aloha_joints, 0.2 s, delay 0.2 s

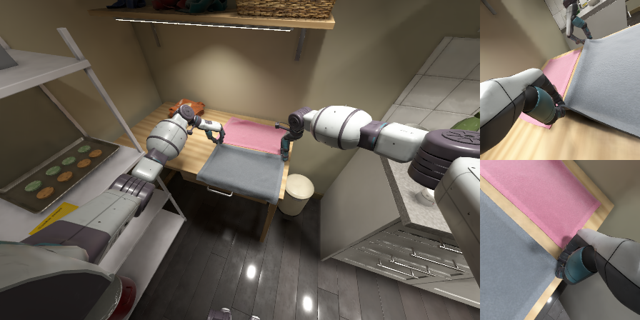R joints 94 25 -101 68 81 -65 41, 789 -98 860, -48 -4 -88, 87 8 -48, 0, tips 19 50 152, 29 70 154, 6 67 153. L joints 55 27 -17 61 73 -73 -62, 839 297 864, 9 -14 -99, -51 85 -17, 0, tips 22 -51 152, 28 -70 155, 6 -65 152. Torso joints 532. Base. Head 12 48. Camera 150 16 1507, 66 14 -74, 21 -98 0
[0.965, 0.479, -0.303, 1.068, 1.266, -1.271, -1.088, 0.00, 0.022, -0.051, 0.152, 0.028, -0.070, 0.155, 0.006, -0.065, 0.152, 1.635, 0.444, -1.758, 1.186, 1.406, -1.140, 0.718, 0.00, 0.019, 0.050, 0.152, 0.029, 0.070, 0.154, 0.006, 0.067, 0.153, 0.532, 0.000, 0.000, 0.000, 0.209, 0.837]

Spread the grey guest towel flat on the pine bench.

[0.964, 0.480, -0.303, 1.071, 1.265, -1.271, -1.087, 0.00, 0.024, -0.075, 0.142, 0.029, -0.050, 0.147, 0.007, -0.061, 0.150, 1.636, 0.445, -1.758, 1.188, 1.405, -1.139, 0.720, 0.00, 0.025, 0.076, 0.141, 0.029, 0.052, 0.147, 0.006, 0.061, 0.151, 0.532, 0.000, 0.000, 0.000, 0.208, 0.837]
